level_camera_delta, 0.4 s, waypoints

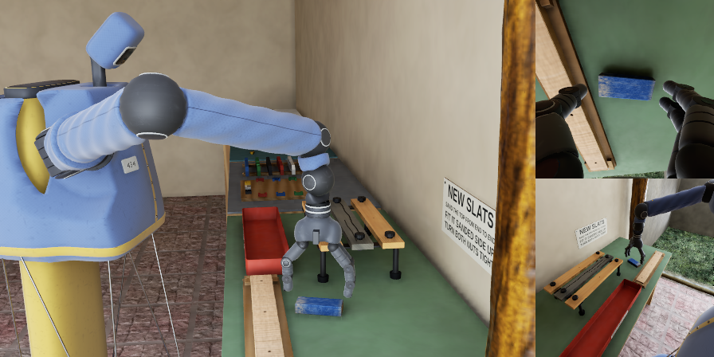R 107 584 1350, 0 100 1, 98 1 -19, 124, tips 0 -74 176, 15 72 178, -15 72 178. Base. Camera 650, -1 23 97, 100 3 0

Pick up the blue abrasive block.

R504510495499504499501t500500501i500500500m500500500
